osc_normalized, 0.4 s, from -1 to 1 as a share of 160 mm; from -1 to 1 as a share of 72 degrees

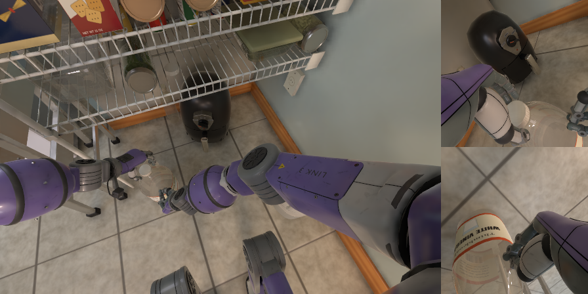R 501 128 200, 83 40 -38, -52 31 -80, 0, tips 15 47 117, 26 48 125, 5 47 124, -10 42 60. L 570 154 291, 1 0 -100, -65 76 0, 54, tips 15 -12 124, 24 -81 126, 6 -81 126, -10 -41 66. Camera 252 -23 920, 44 -16 -88, -35 -94 0

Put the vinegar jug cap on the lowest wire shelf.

[0.000, 0.000, 0.000, 0.000, 0.000, 0.000, 1.00, 0.000, 0.000, 0.000, 0.000, 0.000, 0.000, 0.000, 0.000, 0.000, 0.000, 0.000, 0.000, -0.001, 0.009, 0.002, 0.004, 0.001, -0.415, -0.13, 0.000, 0.000, 0.000, 0.000, 0.000, 0.000, 0.000, 0.000, 0.000, 0.000, 0.000, 0.000]
